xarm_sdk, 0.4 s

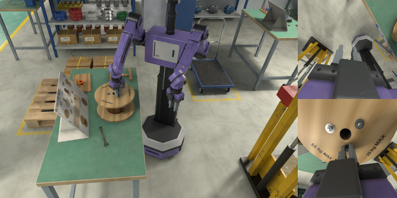R 520 -192 1028, 0 0 -100, -89 45 0, 12. L 572 213 1114, 0 0 -100, -44 -90 0, 28. Base. Camera 1500 407 1981, -71 -27 -66, -38 92 3
right.set_servo_cartesian([520.3, -191.9, 1028.1, -179.8, -0.2, -116.7])
right.set_gripper_position(109)
left.set_servo_cartesian([572.4, 212.9, 1113.9, -179.8, 0.0, -26.0])
left.set_gripper_position(256)
base.move(0.0, 0.0, 0.0)

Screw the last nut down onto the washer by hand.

right.set_servo_cartesian([519.5, -191.6, 1027.0, -179.8, -0.2, -117.5])
right.set_gripper_position(245)
left.set_servo_cartesian([572.5, 212.8, 1113.9, -179.8, 0.0, -26.0])
base.move(0.0, 0.1, 0.0)
